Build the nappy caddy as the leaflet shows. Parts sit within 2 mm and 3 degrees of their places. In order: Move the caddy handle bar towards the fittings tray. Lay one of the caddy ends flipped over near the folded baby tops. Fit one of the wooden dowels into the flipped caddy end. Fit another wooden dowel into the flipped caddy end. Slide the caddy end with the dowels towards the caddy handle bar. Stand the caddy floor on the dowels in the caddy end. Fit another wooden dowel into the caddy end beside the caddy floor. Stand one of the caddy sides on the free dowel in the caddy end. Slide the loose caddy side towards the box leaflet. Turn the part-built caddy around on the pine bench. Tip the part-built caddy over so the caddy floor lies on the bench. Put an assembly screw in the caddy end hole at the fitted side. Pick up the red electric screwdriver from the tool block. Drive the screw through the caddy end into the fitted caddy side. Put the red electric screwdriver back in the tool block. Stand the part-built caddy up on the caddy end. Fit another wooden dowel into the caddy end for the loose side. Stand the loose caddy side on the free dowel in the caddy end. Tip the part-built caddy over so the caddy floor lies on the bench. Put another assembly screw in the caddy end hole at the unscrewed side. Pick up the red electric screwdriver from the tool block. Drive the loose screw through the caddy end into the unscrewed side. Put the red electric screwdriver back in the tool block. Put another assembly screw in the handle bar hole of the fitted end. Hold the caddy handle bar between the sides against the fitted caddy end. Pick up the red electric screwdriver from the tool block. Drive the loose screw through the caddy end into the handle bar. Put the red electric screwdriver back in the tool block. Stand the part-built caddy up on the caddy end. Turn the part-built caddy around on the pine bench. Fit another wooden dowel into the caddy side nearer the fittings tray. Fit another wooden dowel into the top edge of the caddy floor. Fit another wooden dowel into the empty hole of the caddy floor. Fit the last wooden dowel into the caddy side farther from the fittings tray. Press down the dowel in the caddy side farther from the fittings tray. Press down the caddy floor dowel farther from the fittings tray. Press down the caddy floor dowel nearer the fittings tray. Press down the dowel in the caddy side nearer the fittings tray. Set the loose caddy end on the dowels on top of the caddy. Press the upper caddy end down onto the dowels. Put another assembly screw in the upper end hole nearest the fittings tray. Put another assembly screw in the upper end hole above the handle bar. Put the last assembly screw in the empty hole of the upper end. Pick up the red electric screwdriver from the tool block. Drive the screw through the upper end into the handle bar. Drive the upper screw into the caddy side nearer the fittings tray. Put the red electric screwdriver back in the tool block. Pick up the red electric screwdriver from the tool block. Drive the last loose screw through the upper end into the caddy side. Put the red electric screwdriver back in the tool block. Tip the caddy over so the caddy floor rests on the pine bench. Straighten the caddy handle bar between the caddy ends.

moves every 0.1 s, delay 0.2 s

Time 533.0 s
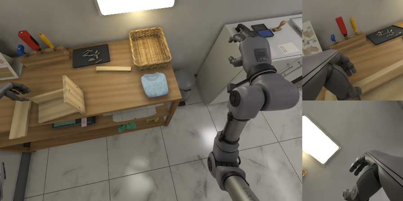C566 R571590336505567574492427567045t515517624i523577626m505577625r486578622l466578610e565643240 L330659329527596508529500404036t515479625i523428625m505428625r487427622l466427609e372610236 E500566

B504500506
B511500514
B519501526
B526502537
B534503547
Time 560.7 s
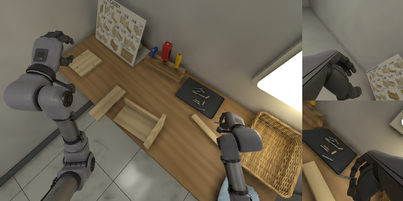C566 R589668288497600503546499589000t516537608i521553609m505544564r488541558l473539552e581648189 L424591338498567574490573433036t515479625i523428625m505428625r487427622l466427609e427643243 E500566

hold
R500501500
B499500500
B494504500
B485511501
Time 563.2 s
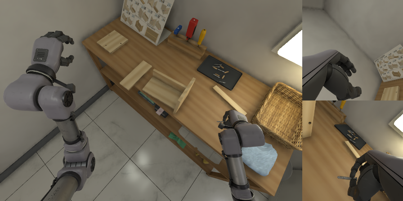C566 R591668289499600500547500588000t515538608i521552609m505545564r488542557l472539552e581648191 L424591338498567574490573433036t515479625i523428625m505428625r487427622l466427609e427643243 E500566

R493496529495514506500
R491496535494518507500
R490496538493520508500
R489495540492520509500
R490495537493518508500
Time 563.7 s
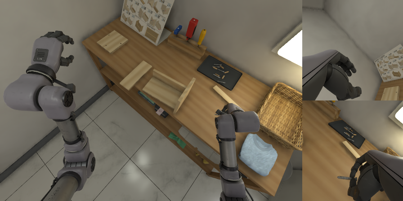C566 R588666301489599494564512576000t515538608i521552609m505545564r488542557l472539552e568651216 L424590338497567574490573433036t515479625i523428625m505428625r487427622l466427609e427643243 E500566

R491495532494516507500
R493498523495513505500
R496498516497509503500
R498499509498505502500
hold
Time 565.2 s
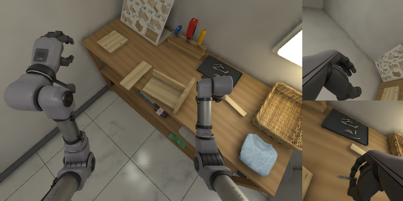C566 R571671325474596487583529548000t515538608i521552609m505545564r488542557l472539552e546643243 L424591338497567574490573433036t515479625i523428625m505428625r487427622l466427609e427643243 E500566

R484503510
R491500506
hold
hold
hold
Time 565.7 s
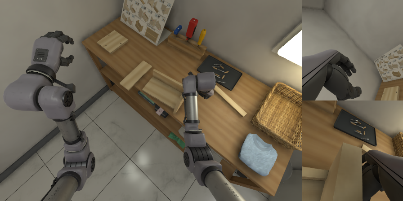C566 R562673330475596487583529547000t515538608i521552609m505545564r488542557l472539552e541640247 L424590338498567574490573433036t515479625i523428625m505428625r487427622l466427609e427643243 E500566

hold
R498501501
R497501503
R496500503
R496499503
R496498503
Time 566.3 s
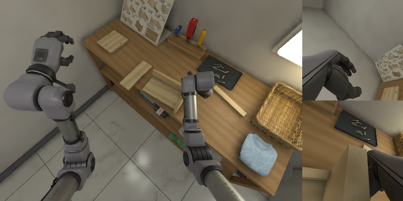C566 R561673331475596487583529547000t515538608i521552609m505545564r488542557l472539552e540640247 L424591338498567574490573433036t515479625i523428625m505428625r487427622l466427609e427643243 E500566

R497498503
R498499502
R499501501
R498501501
R498499500
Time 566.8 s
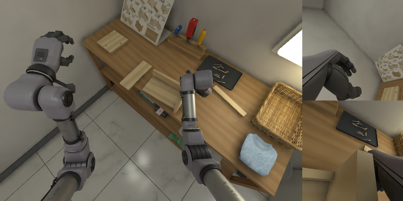C566 R560673332475596487583529547000t515538608i521552609m505545564r488542557l472539552e539639248 L424591338498567574490573433036t515479625i523428625m505428625r487427622l466427609e427643243 E500566

R498498501
R499498501
R500499502
R500501502
R499502502
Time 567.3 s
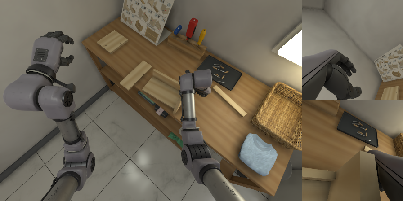C566 R559672333475596487583529547000t515538608i521552609m505545564r488542557l472539552e539639249 L424591338498567574490573433036t515479625i523428625m505428625r487427622l466427609e427643243 E500566

R497501501
R496500501
R497500502
hold
hold
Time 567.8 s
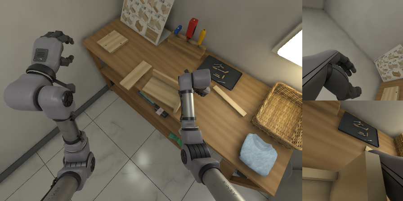C566 R558673333475596487583529547000t515538608i521552609m505545564r488542557l472539552e538638249 L424591338498567574490573433036t515479625i523428625m505428625r487427622l466427609e427643243 E500566

hold
Ri500497499
Rt500501500i500499500
Rt500499500i500501500
hold
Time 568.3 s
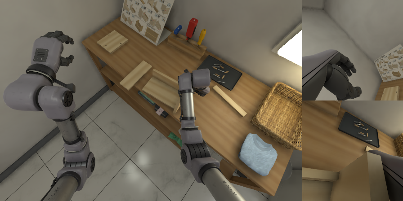C566 R558673334475596487583529547000t515538608i521553610m505545564r488542557l472539552e538638249 L424591338498567574490573433036t515479625i523428625m505428625r487427622l466427609e427643243 E500566

Rt500499499i500501499
Rt500499500i500501500
Rt500496500i500503500
Rt501493500i501508500m500499503r500499503l500499502
Ri501508500m500499505r500499505l500499504
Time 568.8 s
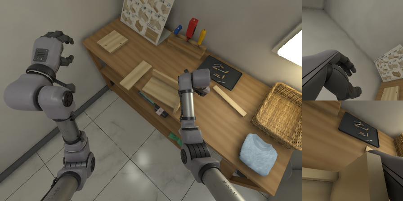C566 R558673334475596487583529547000t515536608i522555610m505545564r488542557l472539552e538638249 L424591338498567574490573433036t515479625i523428625m505428625r487427622l466427609e427643243 E500566

Rt500497500m500500506r500498506l500499505
Rm500500506r500499505l500499504
Rm500500505r500499504l500499503
Rr500500503
hold
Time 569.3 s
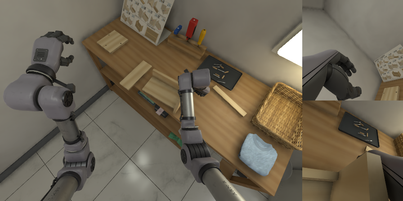C566 R558673334475596487583529547008t515530608i522563610m505544572r489540564l473538558e538638249 L424591338498567574490573433036t515479625i523428625m505428625r487427622l466427609e427643243 E500566

Rl500500501
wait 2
R504490500
R511481498
R521478493
R529482486
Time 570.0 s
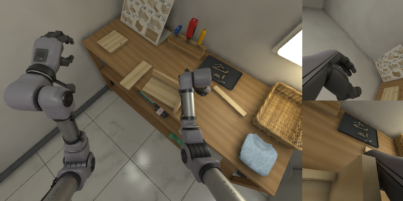C566 R560669333475596487583529547008t515530608i522563610m505544574r489540566l473538560e539638250 L424590338498567574490573433036t515479625i523428625m505428625r487427622l466427609e427643243 E500566

R530487483
R527490484
R520492489
R515494492
R508497496
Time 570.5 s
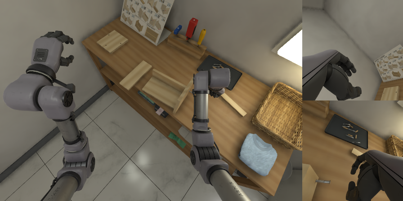C566 R573662326475596487583528547008t515530608i522563610m505544574r489540566l473538560e549641247 L424591338498567574490573433036t515479625i523428625m505428625r487427622l466427609e427643243 E500566

hold
hold
hold
R500500500
hold
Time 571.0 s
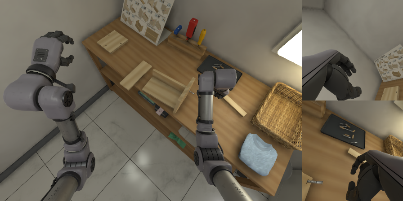C566 R575661325475596487583529547008t515530608i522563610m505544574r489540566l473538560e551641247 L424591338498567574490573433036t515479625i523428625m505428625r487427622l466427609e427643243 E500566

R499493500502497499500
R498480502508492495500
R496466504513486491500
R495456505518482488500
R495450505520480487500
R496449505520480487500
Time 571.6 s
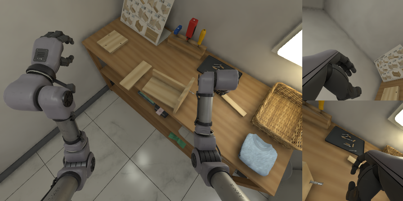C566 R574649327487599499576511564008t515530608i522563610m505544574r489540566l473538560e547642244 L424591338498567574490573433036t515479625i523428625m505428625r487427622l466427609e427643243 E500566

R496449505520480487500
R496451505520480487500
R496451505520479487500
R496451505521479487500
R497451506521479487500
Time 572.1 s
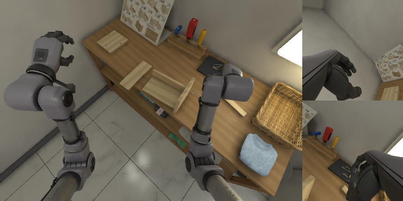C566 R573624331505595532546469583008t515530608i522563610m505544574r489540566l473538560e543643242 L424591338498567574490573433036t515479625i523428625m505428625r487427622l466427609e427643243 E500566

R497452505520480487500
R498453505520480488500
R498457505518482489500
R498464504515485491500
R498473503512488494500
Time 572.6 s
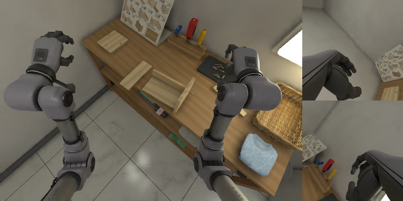C566 R571599335508576564506435576008t515530608i522563610m505544574r489540566l473538560e555644241 L424591338498567574490573433036t515479625i523428625m505428625r487427622l466427609e427643243 E500566

R499483502508492496500
hold
hold
hold
hold
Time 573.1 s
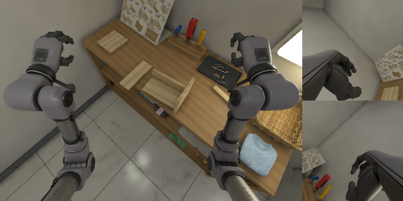C566 R571590336505568573493427568008t515530608i522563610m505544574r489540566l473538560e564643241 L424591338498567574490573433036t515479625i523428625m505428625r487427622l466427609e427643243 E500566

hold
hold
R501500501
hold
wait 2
B501499501
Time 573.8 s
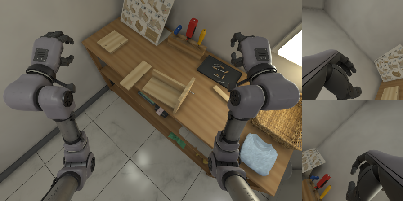C566 R571590336505568573493427568008t515530608i522563610m505544574r489540566l473538560e565643241 L424591338498567574490573433036t515479625i523428625m505428625r487427622l466427609e427643243 E500566

B505495507
B512486519
B520476535
B529466549
B536459558
B542454567
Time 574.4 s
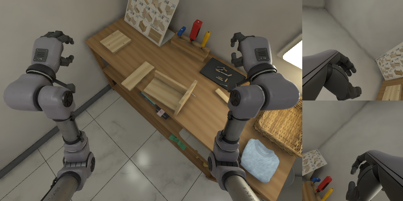C566 R571590336505568573493427568008t515530608i522563610m505544574r489540566l473538560e566643244 L424591338498567574490573433036t515479625i523428625m505428625r487427622l466427609e428643243 E500566

B545451572
B546450574
B544452570
B540456565
B535461558
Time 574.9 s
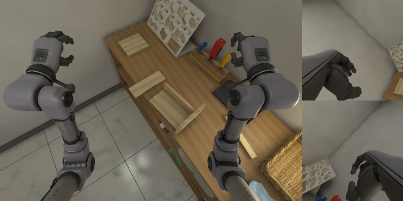C566 R571590336505568573493427568008t515530608i522563610m505544574r489540566l473538560e566643244 L424591338498567574490574433036t515479625i523428625m505428625r487427622l466427609e428643243 E500566

B528469546
B521477535
B512486520
hold
hold
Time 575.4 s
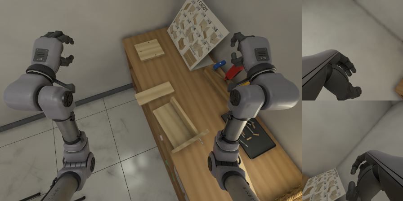C566 R571590336505568573493427568008t515530608i522563610m505544574r489540566l473538560e565643241 L424590338498567574490574433036t515479625i523428625m505428625r487427622l466427609e427643243 E500566

hold
hold
hold
hold
hold
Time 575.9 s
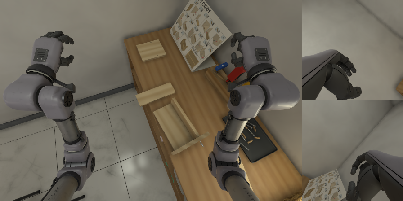C566 R571590336505568573493427568008t515530608i522563610m505544574r489540566l473538560e565643241 L424590338498567574490573433036t515479625i523428625m505428625r487427622l466427609e427643243 E500566

Rt500499501i500501502m500500501
Rt500494507i501509509m500500510r500499504l500500501
Rt499480515i502524516m500512533r501499521l501498512
Rt500466514i503534513m500533546r499523548l499508536
Rt500465508i503529506m500554539r496557551l493539547
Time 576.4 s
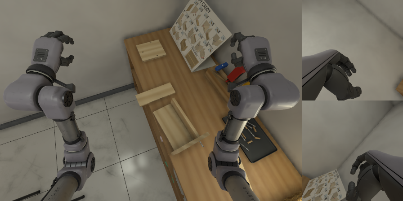C566 R571590336505568573493427568013t515527612i523568616m505543580r489539568l473537560e565643241 L424591338498567574490573433036t515479625i523428625m505428625r487427622l466427609e427643243 E500566

Rt501476501i502520499m500550520r495560534l488559534
Rm500532505r496545510l488556509
Rm500515500r498520499l494527497
Rr499509499l498511495
R506501495499502501500t500503501i500497501m500496500r500498499l502491503
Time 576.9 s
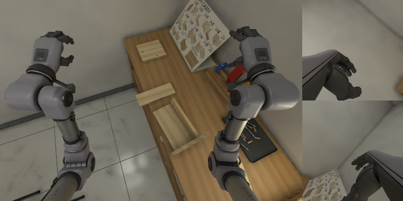C566 R571590336505568573493427568096t515489623i526604625m505602626r484600623l462595607e565643241 L424591338498567574490573433036t515479625i523428625m505428625r487427622l466427609e427643243 E500566

R517504485497505502500t500506501i499493501m500490500r501492499l502490504
R530507474495509503500t500509501i499490500m500489500r501489500l501495502
R539511468492512504500t500511500i499491499m500490499r501490500l500499500
R542513468490515505500t500511500m500495500r500495500
R543514471489517506500t500504500m500495500r500496500
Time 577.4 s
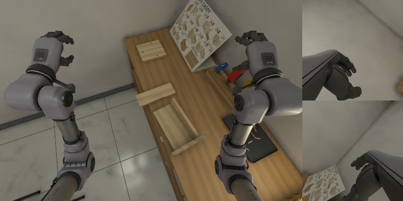C566 R579592329509571570501430571084t515496625i525594627m505596626r485595622l463588609e581642232 L424590338498567574490573433036t515479625i523428625m505428625r487427622l466427609e427643243 E500566

R543515475488520507500t500504500i500497500m500495500r500496500
R544518479486523508500t500504500m500499500
R544520487485525508500t500517500i499490501m500497500
R539521497484526508500t499501500i500498500m500499500
R531520508485525508500t500498500l499505499
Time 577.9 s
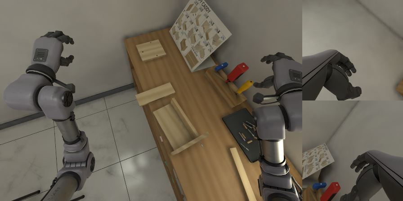C566 R602601314519586548535449578068t516506624i524589625m505589625r486588622l464584610e605631220 L424591338498567574490573433036t515479625i523428625m505428625r487427622l466427609e427643243 E500566

R519519517486522508500t500493500
R512518522487519507500i500501500l499503499
R506516526488517506500
R502514528490515505500
R499512529491513505500
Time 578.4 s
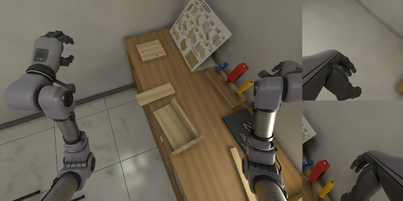C566 R615611319519597518570474566066t515506625i524587625m505588625r486588622l463588609e586633244 L424591338497567574490573433036t515479625i523428625m505428625r487427622l466427609e427643243 E500566

R497511530492512504500
R496510530493511504500
R494509530494510503500
R494508528494510503500
R494508528495509503500
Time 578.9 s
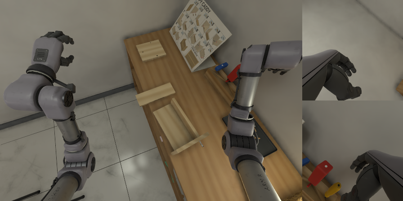C566 R615617332512599500585490551066t515506625i524587625m505588625r486588622l463588609e573624262 L424590338497567574490573433036t515479625i523428625m505428625r487427622l466427609e427643243 E500566

R494507527496508502500
R494506525496506502500
R493505523496505502500
R494504519498504501500
R495503514499503501500
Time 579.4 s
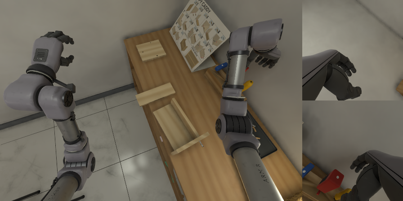C566 R612621346507599489592498539066t515506625i524587625m505588625r486588622l463588609e566611274 L424591338498567574490573433036t515479625i523428625m505428625r487427622l466427609e427643243 E500566

R496502509499502501500
hold
hold
hold
hold
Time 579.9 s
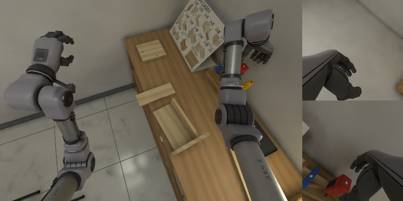C566 R610622351505599487594500535066t515506625i524587625m505588625r486588622l463588609e564607277 L424590338498567574490573433036t515479625i523428625m505428625r487427622l466427609e427643243 E500566

hold
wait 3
R500510500500498500500
R501522501501496500500
R502533501501495500500
R501534500501496500500
